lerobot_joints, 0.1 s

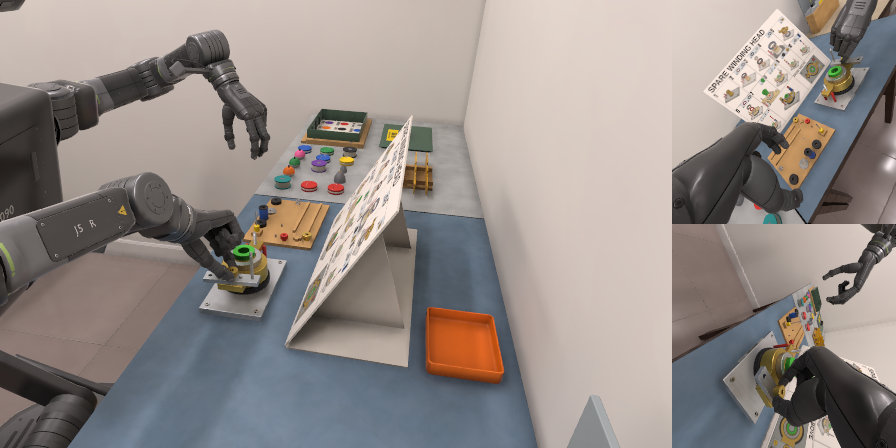R joints 116 50 -108 125 76 -36 -14, 463 -76 81, 50 0 -87, 2 100 1, 5, tips 15 32 124, 16 61 124, 7 44 63, -10 41 57, -21 41 52. L joints 92 76 -60 121 94 -75 11, 434 274 162, 0 0 -100, -81 58 0, 61, tips 15 -9 124, 24 -85 126, 6 -85 125, -10 -40 66, -21 -40 59. Torso joints 193. Base. Camera 619 -703 533, 2 87 -50, 100 -1 3
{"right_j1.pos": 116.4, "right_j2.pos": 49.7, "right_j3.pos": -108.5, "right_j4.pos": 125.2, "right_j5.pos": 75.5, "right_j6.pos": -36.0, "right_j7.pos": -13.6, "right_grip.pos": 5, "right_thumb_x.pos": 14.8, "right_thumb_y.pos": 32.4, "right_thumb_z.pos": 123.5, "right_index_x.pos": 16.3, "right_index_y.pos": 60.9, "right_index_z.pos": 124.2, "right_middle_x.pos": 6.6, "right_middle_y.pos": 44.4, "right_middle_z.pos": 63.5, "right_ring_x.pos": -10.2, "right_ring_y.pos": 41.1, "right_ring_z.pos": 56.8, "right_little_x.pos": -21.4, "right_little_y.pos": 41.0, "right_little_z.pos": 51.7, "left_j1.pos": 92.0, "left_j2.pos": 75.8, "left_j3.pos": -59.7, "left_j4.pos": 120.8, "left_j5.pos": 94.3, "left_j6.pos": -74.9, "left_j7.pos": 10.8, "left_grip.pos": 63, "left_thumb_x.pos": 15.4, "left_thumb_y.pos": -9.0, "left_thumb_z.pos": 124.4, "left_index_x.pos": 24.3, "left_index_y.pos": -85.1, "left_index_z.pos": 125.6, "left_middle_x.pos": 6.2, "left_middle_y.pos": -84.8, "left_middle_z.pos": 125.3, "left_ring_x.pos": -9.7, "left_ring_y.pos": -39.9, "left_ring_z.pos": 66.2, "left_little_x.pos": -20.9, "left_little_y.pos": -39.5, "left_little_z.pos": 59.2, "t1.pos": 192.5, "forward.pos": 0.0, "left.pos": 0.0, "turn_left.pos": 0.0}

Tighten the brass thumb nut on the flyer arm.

{"right_j1.pos": 115.0, "right_j2.pos": 46.7, "right_j3.pos": -105.9, "right_j4.pos": 128.9, "right_j5.pos": 58.8, "right_j6.pos": -46.6, "right_j7.pos": 12.8, "right_grip.pos": 0, "right_thumb_x.pos": 16.3, "right_thumb_y.pos": 43.6, "right_thumb_z.pos": 120.5, "right_index_x.pos": 16.8, "right_index_y.pos": 51.8, "right_index_z.pos": 121.3, "right_middle_x.pos": 6.6, "right_middle_y.pos": 44.6, "right_middle_z.pos": 63.2, "right_ring_x.pos": -10.2, "right_ring_y.pos": 43.1, "right_ring_z.pos": 55.8, "right_little_x.pos": -21.4, "right_little_y.pos": 42.0, "right_little_z.pos": 50.7, "left_j1.pos": 92.0, "left_j2.pos": 75.9, "left_j3.pos": -59.7, "left_j4.pos": 120.9, "left_j5.pos": 94.3, "left_j6.pos": -74.9, "left_j7.pos": 10.8, "left_grip.pos": 63, "left_thumb_x.pos": 15.4, "left_thumb_y.pos": -9.3, "left_thumb_z.pos": 124.4, "left_index_x.pos": 24.3, "left_index_y.pos": -85.4, "left_index_z.pos": 125.5, "left_middle_x.pos": 6.3, "left_middle_y.pos": -84.8, "left_middle_z.pos": 125.3, "left_ring_x.pos": -9.7, "left_ring_y.pos": -40.1, "left_ring_z.pos": 65.6, "left_little_x.pos": -21.6, "left_little_y.pos": -39.5, "left_little_z.pos": 58.6, "t1.pos": 192.5, "forward.pos": 0.0, "left.pos": 0.0, "turn_left.pos": 0.0}
